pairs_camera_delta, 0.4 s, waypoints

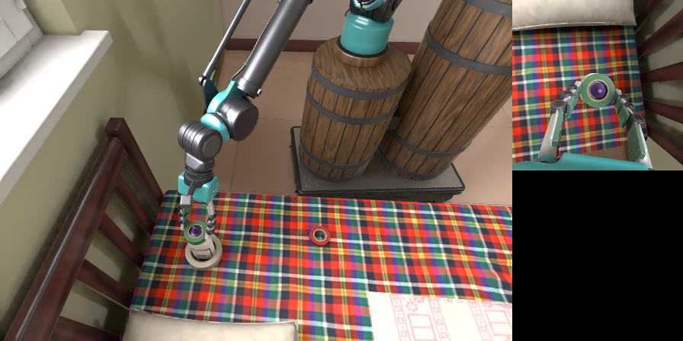R -156 150 754, -14 85 51, -93 -29 24, 59. Camera 851, -2 -60 -80

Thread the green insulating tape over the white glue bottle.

position x=+0 y=+8 z=+12 rotation rx=+0.1 ry=+0.0 rz=-0.1 grip=-8
